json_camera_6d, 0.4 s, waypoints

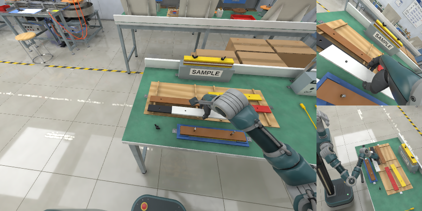R 215 31 604, 1 61 79, 13 -78 61, 38, tips 15 20 124, 24 73 126, 6 73 125, -10 43 56, -22 42 51. Base. Camera 572, 0 -63 -78
{"arm": {"position": [0.215, 0.031, 0.604], "rotation": [-0.992, -0.096, 0.081, 0.125, -0.783, 0.609], "gripper": 0.038, "thumb": [0.015, 0.020, 0.124], "index": [0.024, 0.073, 0.126], "middle": [0.006, 0.073, 0.125], "ring": [-0.010, 0.043, 0.056], "little": [-0.022, 0.042, 0.051]}, "base": [0.000, 0.000, 0.000]}

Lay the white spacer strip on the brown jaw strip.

{"arm": {"position": [0.252, 0.087, 0.563], "rotation": [-0.992, -0.096, 0.081, 0.126, -0.777, 0.617], "gripper": 0.023, "thumb": [0.018, 0.049, 0.116], "index": [0.022, 0.057, 0.121], "middle": [0.006, 0.059, 0.120], "ring": [-0.010, 0.043, 0.056], "little": [-0.021, 0.042, 0.051]}, "base": [0.000, 0.000, 0.000]}
